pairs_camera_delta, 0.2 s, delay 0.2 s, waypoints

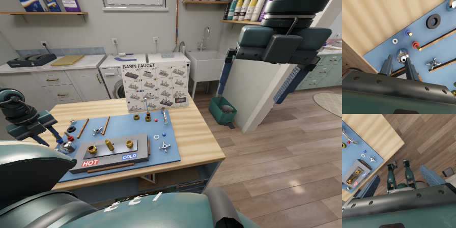R 180 -50 264, 0 75 66, 94 22 -25, 110. L -498 110 478, 1 75 66, 56 -55 62, 33. Base. Camera 493, 0 -76 -66

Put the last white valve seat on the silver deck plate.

R: position x=+0 y=+0 z=+0 | L: position x=-36 y=+33 z=+28 rotation rx=-0.5 ry=-0.1 rz=+0.4 | base forward=-1 left=+0 turn_left=+0.0
